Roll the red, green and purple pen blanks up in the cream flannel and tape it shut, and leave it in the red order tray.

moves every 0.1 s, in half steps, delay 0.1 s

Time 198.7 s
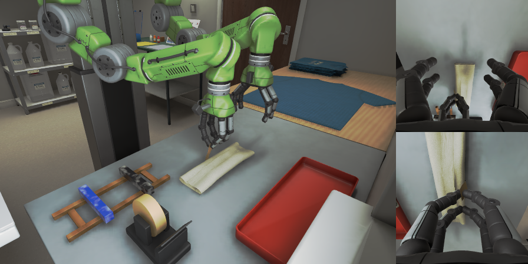C528 R516583395499600500428500569000t519494648i518508648m482506647r482496647e444531417 L546569422500600500573500431095t519555646i518444646m482445647r482555646e496525478

R517516483
R515516484
R513518487
R510520490
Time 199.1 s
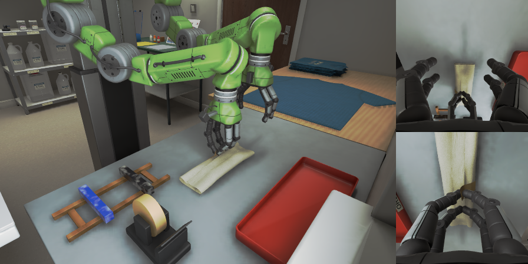C528 R520586391499600500428500569000t519494648i518508648m482506647r482496647e448530415 L546569422500600500573500431095t519555646i518444646m482445647r482555646e496525478

R507520493
R501518496
hold
R499502501
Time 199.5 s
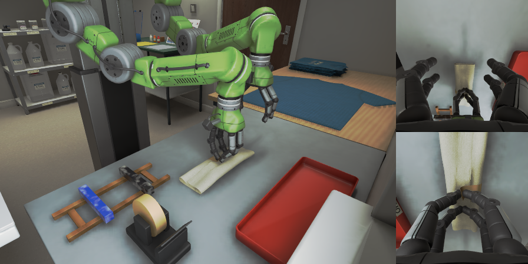C528 R522591389499600500428500569000t519494648i518508648m482506647r482496647e449531414 L546569422500600500573500431095t519555646i518444646m482445647r482555646e496525478

hold
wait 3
R497498500
R496498499
hold
